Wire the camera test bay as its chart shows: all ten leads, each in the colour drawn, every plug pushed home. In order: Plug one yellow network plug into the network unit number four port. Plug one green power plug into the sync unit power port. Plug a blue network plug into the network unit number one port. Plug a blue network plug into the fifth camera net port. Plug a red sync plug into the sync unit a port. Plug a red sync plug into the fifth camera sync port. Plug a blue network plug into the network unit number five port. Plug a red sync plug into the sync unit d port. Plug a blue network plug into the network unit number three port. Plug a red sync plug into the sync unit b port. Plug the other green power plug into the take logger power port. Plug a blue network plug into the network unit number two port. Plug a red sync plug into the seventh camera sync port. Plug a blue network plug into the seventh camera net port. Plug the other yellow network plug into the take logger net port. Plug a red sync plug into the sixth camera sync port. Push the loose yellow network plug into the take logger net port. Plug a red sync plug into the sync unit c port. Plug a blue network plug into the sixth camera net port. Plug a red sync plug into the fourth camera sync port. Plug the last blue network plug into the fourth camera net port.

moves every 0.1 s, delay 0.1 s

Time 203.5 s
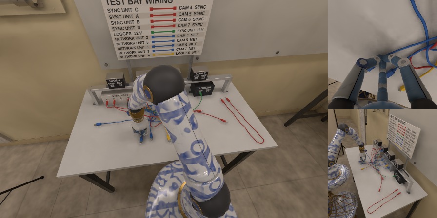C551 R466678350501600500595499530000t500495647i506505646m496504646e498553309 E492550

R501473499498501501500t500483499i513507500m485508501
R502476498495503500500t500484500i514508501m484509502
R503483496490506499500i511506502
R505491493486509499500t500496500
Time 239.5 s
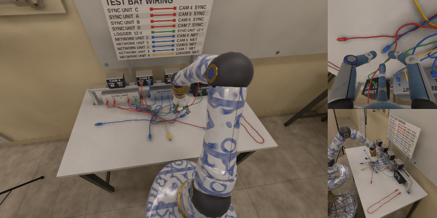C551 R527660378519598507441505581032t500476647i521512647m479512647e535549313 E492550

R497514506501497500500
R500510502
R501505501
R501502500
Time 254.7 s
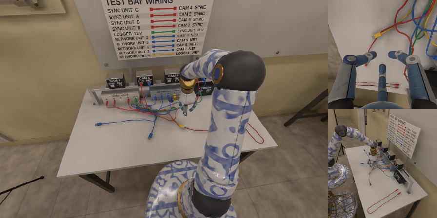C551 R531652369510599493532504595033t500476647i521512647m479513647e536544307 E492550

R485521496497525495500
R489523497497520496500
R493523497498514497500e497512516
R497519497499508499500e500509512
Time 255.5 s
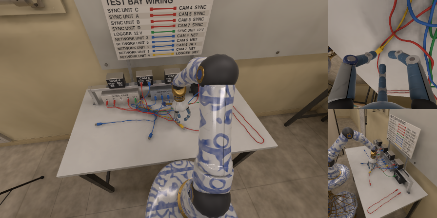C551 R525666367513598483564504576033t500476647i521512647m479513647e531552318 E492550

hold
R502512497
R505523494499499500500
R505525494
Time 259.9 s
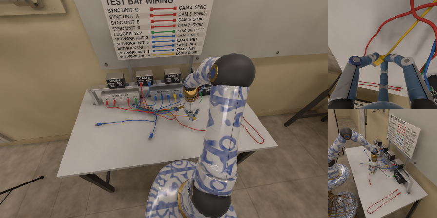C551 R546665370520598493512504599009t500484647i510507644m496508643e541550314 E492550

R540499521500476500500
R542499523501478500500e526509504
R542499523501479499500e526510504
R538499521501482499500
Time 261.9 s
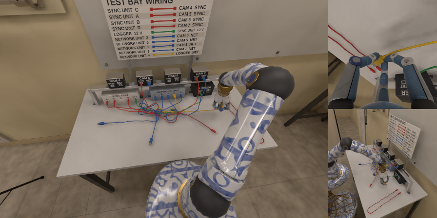C551 R591665391521597512433505574009t500484647i510508645m496509643e566562317 E492550

R505503538501488499500t500523487i479486484m517484486
R501502531501484499500
R497501520501479499500
R496500512501475500500
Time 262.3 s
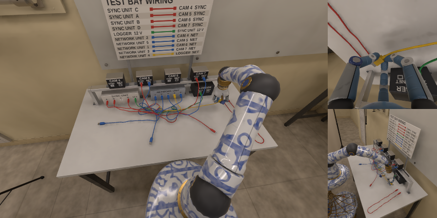C551 R592666405519597516420506560009t500484647i509508645m496509643e569571323 E492550

R495501506501472500500
R495501505501471500500
R494502505501471500500
R495504507500472500500e518514497
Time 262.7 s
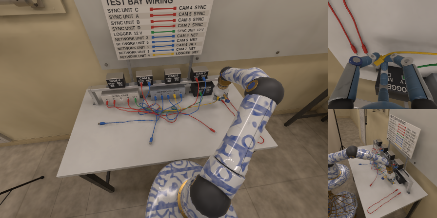C551 R590666408512597522404506529009t500484647i509508644m496509643e573572321 E492550

R495507510500473500500
R496509512500474500500
R496509512500477500500
R496508511501480500500
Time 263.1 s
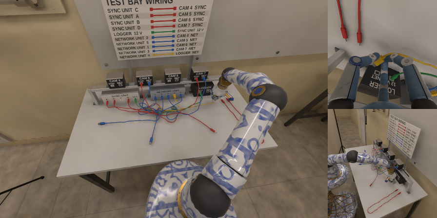C551 R588669412503597525401506491009t500484647i509508644m496509643e580579321 E492550

R497506508501485500500
R498503505500490500500
hold
hold
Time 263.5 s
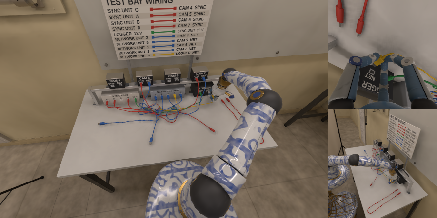C551 R587671416497597525405506468009t500484647i509508644m496509643e581586324 E492550

R500500500
hold
hold
R496498504500500497500
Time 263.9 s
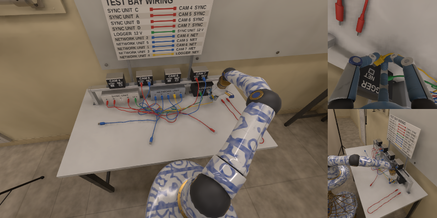C551 R587671416497597525405506468009t500484647i509508644m496509643e581586324 E492550

R492497507499499493500
R491496509499499491500
R492495509499500492500
R494496508499500495500
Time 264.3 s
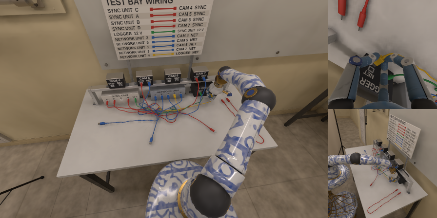C551 R584670419506597524407514467009t500484647i509508644m496509643e575584327 E492550

R496499507t500521489i482487487m515485488
R498501506500500499500t500520489i483488488m513486489
R498501506t500517492i486489491m510488492
R498501505
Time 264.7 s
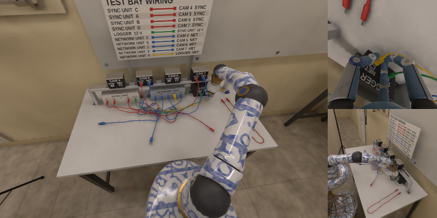C551 R583670422509597523407516467009t500484647i509508645m495509644e573586330 E492550

R499502504501500500500t500517491
R499500504506499501500t500518491
R499499503510499501500
R500498501508499501500t500519490i484488489m512487490
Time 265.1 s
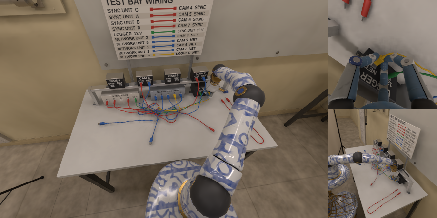C551 R582671423508596528407518468010t500484647i510508645m495509644e574584328 E492550

Rt500521489i482487487m514486488
Rt500523488i479486485m517484486
Rt500524487i478485484m518484485
R500498502t500525485i477484482m519483483
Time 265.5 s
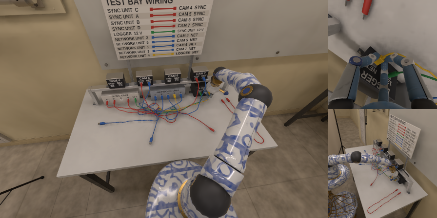C551 R582670424508594532407519468009t500485647i509508645m496509644e575583327 E492550

R499499504t500525485m520482482
R499499505i476484481
R499499506
R499499506
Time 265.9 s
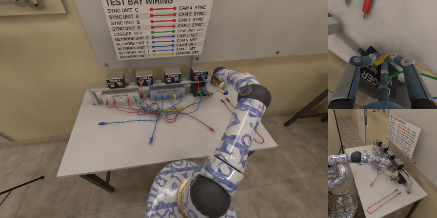C551 R582671424508594532407519468009t500485647i509508645m496509644e574584328 E492550

R498499507
R498499508
R498498509
R498498509
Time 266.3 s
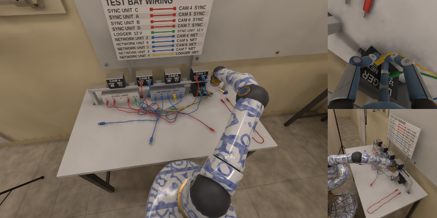C551 R582671426508594532407518468010t500485647i510508645m497510643e574586330 E492550

hold
hold
hold
R500499501
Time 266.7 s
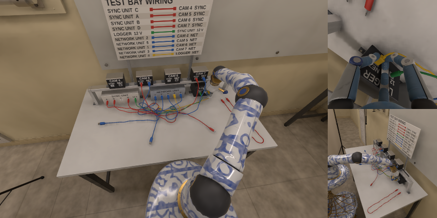C551 R582671427508594533407519468009t500485647i510508645m498510643e574586330 E492550

R501499498
R501499497
R501499498
hold
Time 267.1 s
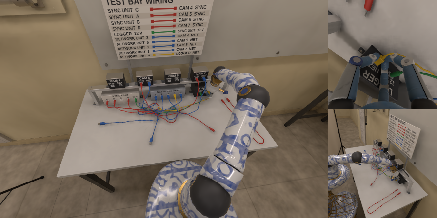C551 R582671425508594533407519468009t500485647i509508645m497509644e574585328 E492550

hold
Rt500523487i479485484m517486485
Rt500512493i490492493m506493494
Rt500498498i504500500m492501501
Rt500494500i510502502m487504503
Rt500493500i511503502m486503503
Ri512502503m486502503
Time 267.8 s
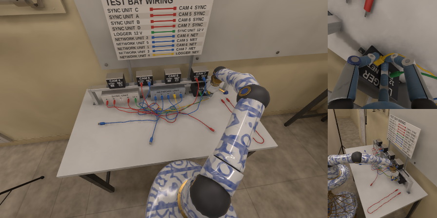C551 R582671425507594533407519468014t500482646i510509644m492512644e574585328 E492550

Rt500498500i512501502m487501502
Rt500501500i513501503m487500502
Rt500501500i513500503m487499502
R499499499i514500503m487498502
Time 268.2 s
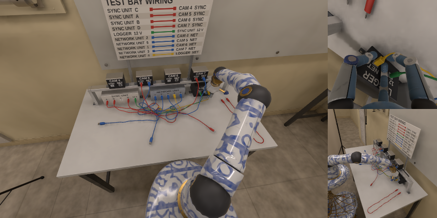C551 R583671425507594534407519467024t500478646i514511645m486514646e575584328 E492550

R500494493i515500503m486497502
R502486484i515500503m487497501
R504480474498502500500t500498500i517502503m486498501
R505478466498504501500i517502503m497500500
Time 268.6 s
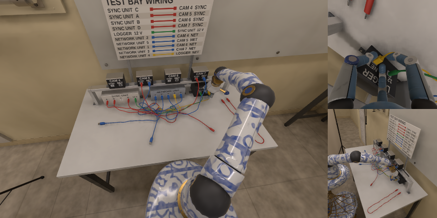C551 R583667421508594534407519468031t500478646i517511646m474511647e576577323 E492550

R504480460498507501500t500498500m505501499e504467471
R501482457498512501500i498501499m508501499
R499487456498518501500i490500498m507501499
R497491455497524502500i490499498
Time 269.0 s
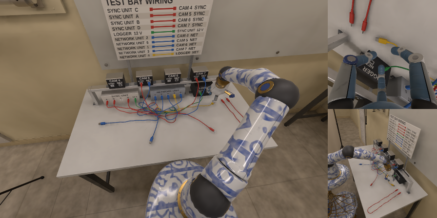C551 R584659405511594532404518480039t500476646i529513648m476512647e574562311 E492550

R497495456497529502500m502500500
R496496458497531503500i497499500
R495496461497532503500
R495497464497532503500
